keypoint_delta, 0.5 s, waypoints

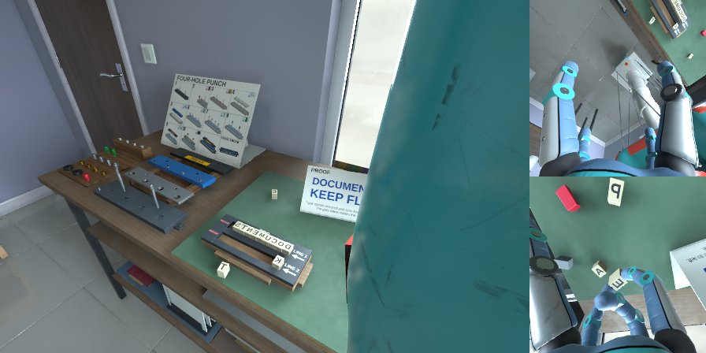R 398 385 420, 0 100 0, -8 0 100, 73, tips 0 -104 100, 16 0 124, 0 -17 79, -16 0 125. L -202 -11 104, 0 100 0, 50 0 87, 126, tips 0 73 123, 73 0 123, 0 -73 123, -73 0 123. Base. Head -60 32. Camera 466, 0 53 85, 100 0 0

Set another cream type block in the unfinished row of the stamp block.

R401488479573500558426500443t500499500i492500497m500500500r507500497 L500500500 B500500500
